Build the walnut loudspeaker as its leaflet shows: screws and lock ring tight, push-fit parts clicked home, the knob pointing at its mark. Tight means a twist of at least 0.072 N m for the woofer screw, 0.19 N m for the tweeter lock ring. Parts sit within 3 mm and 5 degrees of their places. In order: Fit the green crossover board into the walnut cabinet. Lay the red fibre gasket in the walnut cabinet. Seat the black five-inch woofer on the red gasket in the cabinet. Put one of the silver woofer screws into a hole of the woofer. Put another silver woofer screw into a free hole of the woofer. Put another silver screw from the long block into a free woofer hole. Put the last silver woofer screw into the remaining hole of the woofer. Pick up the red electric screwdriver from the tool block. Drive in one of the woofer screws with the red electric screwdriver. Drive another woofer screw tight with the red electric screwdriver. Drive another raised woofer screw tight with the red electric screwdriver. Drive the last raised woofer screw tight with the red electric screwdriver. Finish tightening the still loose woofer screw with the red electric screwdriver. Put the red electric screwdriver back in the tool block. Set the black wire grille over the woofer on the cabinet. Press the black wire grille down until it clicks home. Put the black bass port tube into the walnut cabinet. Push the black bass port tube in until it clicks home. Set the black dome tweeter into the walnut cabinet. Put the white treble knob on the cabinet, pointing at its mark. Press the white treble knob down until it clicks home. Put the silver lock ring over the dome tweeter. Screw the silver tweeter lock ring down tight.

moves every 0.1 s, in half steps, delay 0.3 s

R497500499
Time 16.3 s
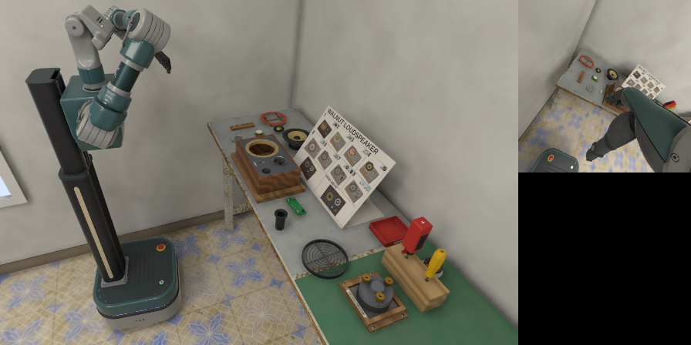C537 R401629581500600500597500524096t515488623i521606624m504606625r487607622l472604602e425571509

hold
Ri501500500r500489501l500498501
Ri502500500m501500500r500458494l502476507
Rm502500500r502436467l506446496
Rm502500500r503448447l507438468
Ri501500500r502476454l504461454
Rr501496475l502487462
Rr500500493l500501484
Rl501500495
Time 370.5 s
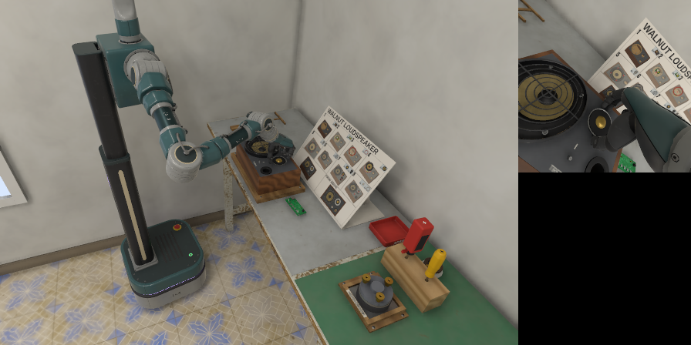C537 R529693526500600500585500552061t515509625i523584625m507585625r490541563l478540557e452647453

hold
R498496501l500499501
R498480501
R498460501
R496440501
R498430501
R498434501
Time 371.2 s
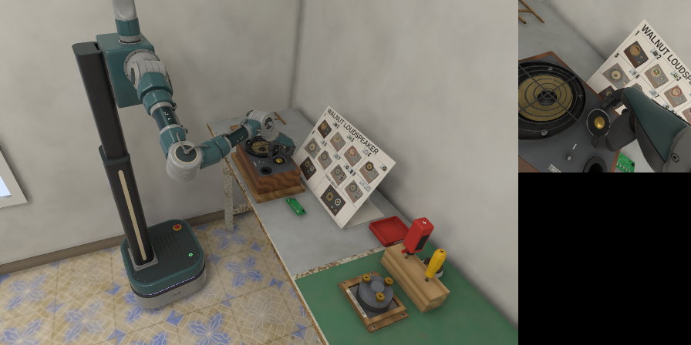C537 R529690526500600500585500552060t515509625i524584625m507585625r490541566l478539560e452646452

R498446501
R496468501
R496486501
hold
hold
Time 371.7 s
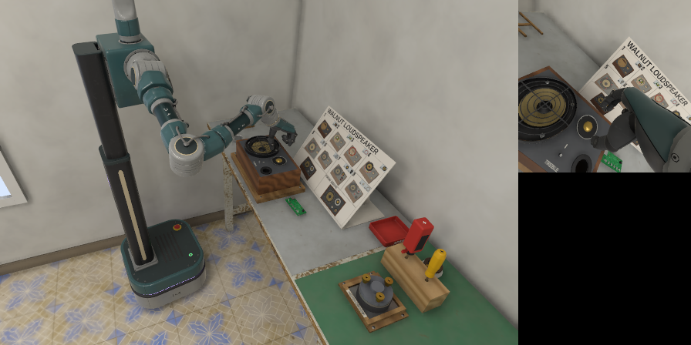C537 R529676526500600500585500552060t515509625i524584625m507585625r490541566l478539560e455639451

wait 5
R488498521t500505500i500494500m500494500
R477498542t500510500i500489500m500489500
R464498566500498500500t500511500i500489500m500489500
R456498579500496500500t500504500i499498500m500498500
R448498593i500499500m500498500
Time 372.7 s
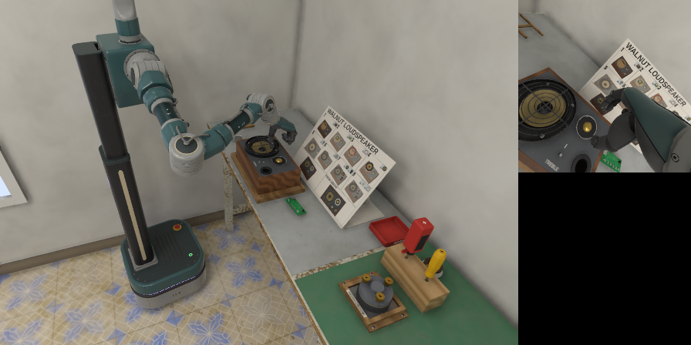C537 R529675527500600500585500552058t515510625i524584625m507584625r490541566l478539560e456638451

R444500600500498500500t499499500
R442500606500496500500t500506499i500495500m500495499r500500499l501500499
R442498606t500502500i500498500m500498500r500499500l501500500
R440498606t500505499i500498499m500498499
R439504604500498500500t499500500i500501500m500501500r500500501
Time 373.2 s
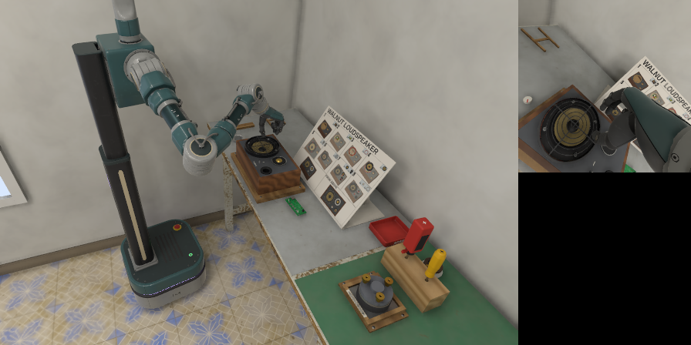C537 R518675547500600500584500554042t515518625i524575625m507574625r490541566l478539560e464646460

R443518601500496500500
R446532593500496500500t500499500
R455554576500496500500i500499500
R467568556i500499500
R477568536500498500500
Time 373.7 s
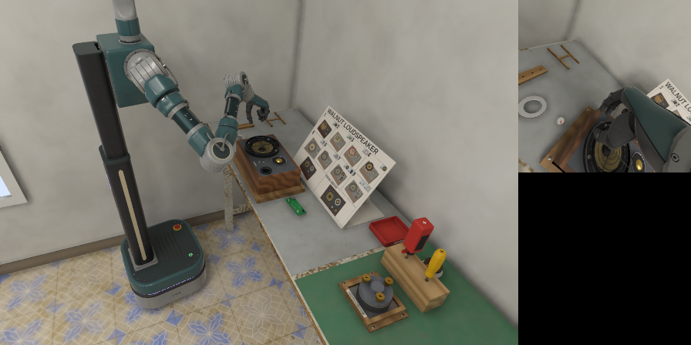C537 R504677573500600500583500556036t515522624i524573625m507572625r490540566l479539560e473663485

R483552525502498499500
R489530512
hold
hold
R498498501
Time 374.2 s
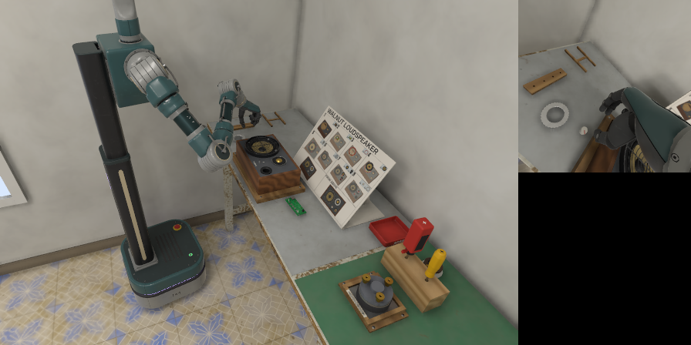C537 R497691587500600500582500558036t515521624i524572625m507573625r490540566l479539560e469672495

hold
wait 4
R499518496492504496500
R498540494485510493500
R497556492485510493500
R499558492490508495500
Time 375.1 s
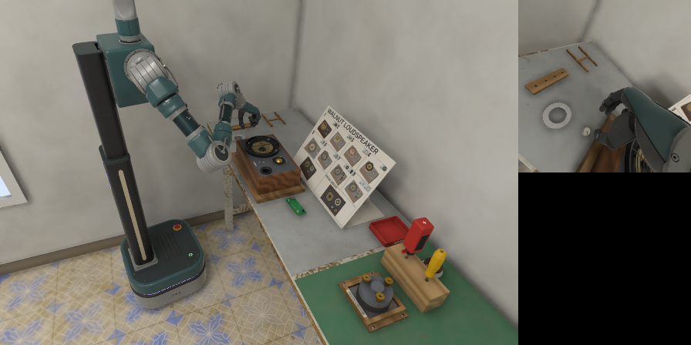C537 R496693587500600500582500558036t515521624i524572625m507573625r490540566l479539560e468672495

R500554489495504498500
R501548491497502499500
R499528496
R497512499
hold
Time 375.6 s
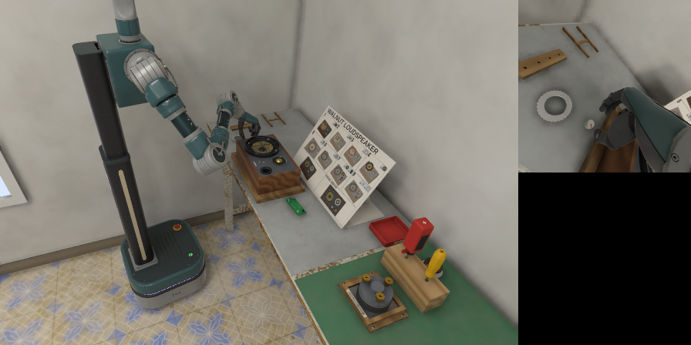C537 R497706584504599490585502552036t515521624i524572625m507573625r490540566l479539560e465675496

hold
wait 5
R498514501
R498528501
R498536501
R498532501
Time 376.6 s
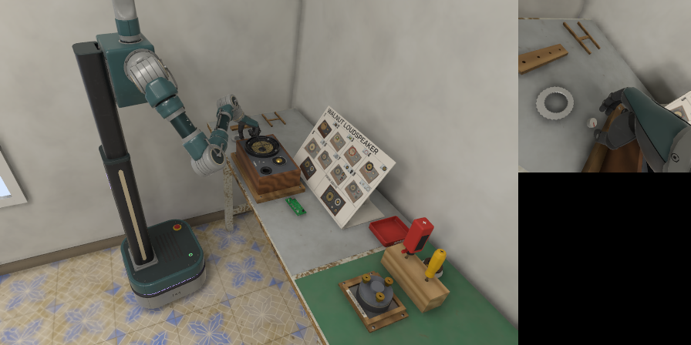C537 R497709584504599490585502552036t515521624i524572625m507573625r490540566l479539560e463676495

R498528501
R496524501
R496514501
hold
hold
